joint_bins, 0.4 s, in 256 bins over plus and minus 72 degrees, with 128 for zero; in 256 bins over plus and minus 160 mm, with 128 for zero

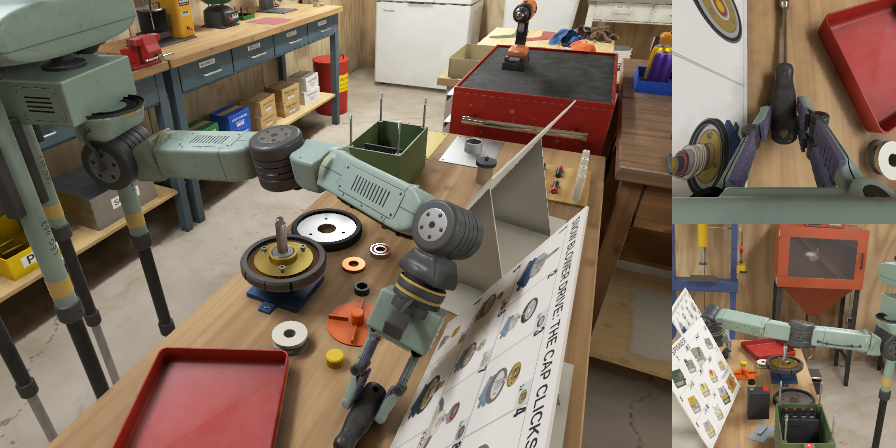R joints 2 97 96 40 47 88 63, 797 -370 33, -32 -45 -83, -94 29 20, 32. Torso joints 610. Base. Camera 856 -794 570, -20 83 -53, 98 22 -2

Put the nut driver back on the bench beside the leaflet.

130 127 129 126 129 129 129 47 128 128 128 128
